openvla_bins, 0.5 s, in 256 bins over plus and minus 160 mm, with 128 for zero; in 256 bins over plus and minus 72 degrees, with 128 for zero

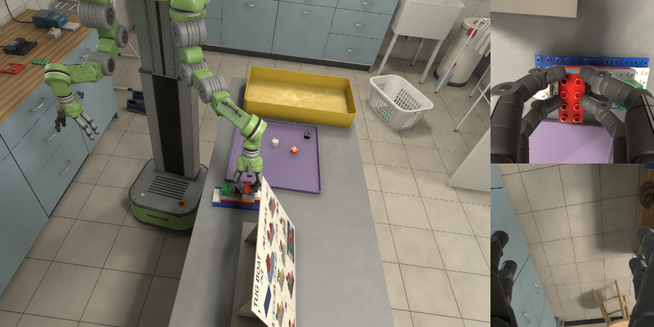R -685 -135 1366, -8 70 71, 97 22 -11, 126, tips 18 -74 147, 18 74 147, -18 74 147, -18 -74 147. L 8 91 1244, -7 82 56, -100 -8 -1, 13, tips 18 15 147, 18 -14 146, -18 -18 147, -18 16 146. Base. Camera 1044, 8 -70 -71

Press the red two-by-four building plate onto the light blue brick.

129 129 127 128 128 128 255 128 128 128 128 128 128 128 128 128 128 128 128 131 120 117 128 128 128 27 128 128 128 128 128 128 128 130 127 128 126 127 128 128 128
